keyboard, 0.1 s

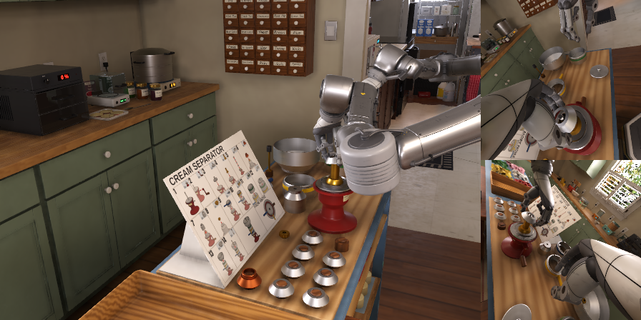R 386 412 1412, 0 100 0, -97 0 -26, 30, tips 15 28 134, 26 74 135, 7 74 136, -11 43 71. L 264 456 1192, 17 97 -15, 24 -19 -95, 52, tips 13 -16 134, 26 -85 135, 7 -84 135, -11 -47 60. Base. Camera 679, -1 35 93, 100 2 0

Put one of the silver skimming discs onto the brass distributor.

L> f4 x15 index 0 -1 0
